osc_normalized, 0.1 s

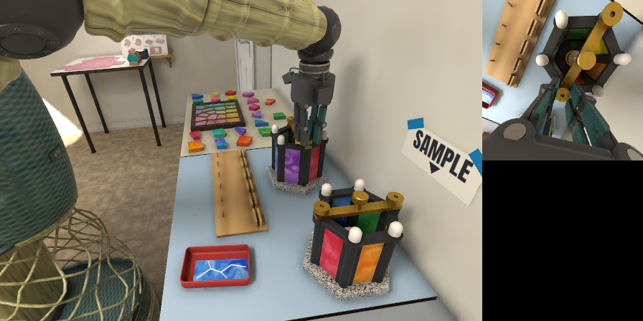R 862 -119 174, -1 0 -100, 97 23 -1, 22. Camera 650 -689 480, 7 84 -53, 99 -11 -5

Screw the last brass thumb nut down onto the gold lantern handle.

[0.000, 0.000, 0.000, -0.008, -0.009, -0.313, 0.68]
